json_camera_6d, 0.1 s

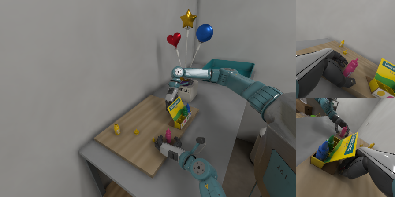R 149 72 866, 20 89 40, -66 43 -62, 3, tips 15 38 124, 24 55 125, 7 57 125. L 93 183 674, 9 -21 97, 99 -2 -10, 52, tips 15 -13 124, 21 -80 126, 4 -80 126. Base. Camera 555, -7 -86 -51
{"right": {"position": [0.149, 0.072, 0.866], "rotation": [0.723, 0.142, -0.676, -0.661, 0.426, -0.618], "gripper": 0.003, "thumb": [0.015, 0.038, 0.124], "index": [0.024, 0.055, 0.125], "middle": [0.007, 0.057, 0.125]}, "left": {"position": [0.093, 0.183, 0.674], "rotation": [-0.042, -0.978, -0.206, 0.995, -0.022, -0.101], "gripper": 0.052, "thumb": [0.015, -0.013, 0.124], "index": [0.021, -0.080, 0.126], "middle": [0.004, -0.080, 0.126]}, "base": [0.000, 0.000, 0.000]}

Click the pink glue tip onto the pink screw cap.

{"right": {"position": [0.144, 0.052, 0.855], "rotation": [0.723, 0.142, -0.676, -0.661, 0.426, -0.618], "gripper": 0.000, "thumb": [0.016, 0.045, 0.122], "index": [0.024, 0.053, 0.125], "middle": [0.006, 0.053, 0.124]}, "left": {"position": [0.092, 0.183, 0.674], "rotation": [-0.043, -0.978, -0.206, 0.995, -0.022, -0.101], "gripper": 0.052, "thumb": [0.015, -0.014, 0.124], "index": [0.021, -0.080, 0.126], "middle": [0.004, -0.080, 0.126]}, "base": [0.000, 0.000, 0.000]}
